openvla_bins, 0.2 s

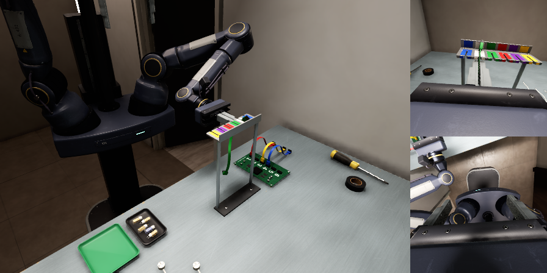R -200 -309 716, 1 84 54, -86 28 -43, 110. L 89 -38 782, 67 40 -63, -74 36 -56, 2. Camera 617, -1 -84 -53

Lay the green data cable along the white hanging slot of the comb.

128 128 128 128 128 128 255 129 130 128 128 128 128 14
